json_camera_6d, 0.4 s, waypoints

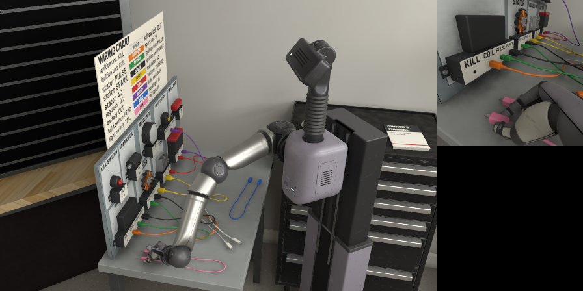R -244 387 1563, -72 56 41, 12 -48 87, 3, tips 13 28 105, 13 49 106, 6 38 53, -8 36 47. Base. Camera 1122, -1 -87 -49
{"arm": {"position": [-0.244, 0.387, 1.563], "rotation": [-0.681, -0.675, -0.283, 0.120, -0.484, 0.867], "gripper": 0.003, "thumb": [0.013, 0.028, 0.105], "index": [0.013, 0.049, 0.106], "middle": [0.006, 0.038, 0.053], "ring": [-0.008, 0.036, 0.047]}, "base": [0.000, 0.000, 0.000]}

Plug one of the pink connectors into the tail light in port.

{"arm": {"position": [-0.221, 0.297, 1.511], "rotation": [-0.658, -0.675, -0.334, -0.062, -0.393, 0.917], "gripper": 0.000, "thumb": [0.014, 0.041, 0.101], "index": [0.015, 0.036, 0.101], "middle": [0.005, 0.038, 0.053], "ring": [-0.008, 0.036, 0.047]}, "base": [0.000, 0.000, 0.000]}
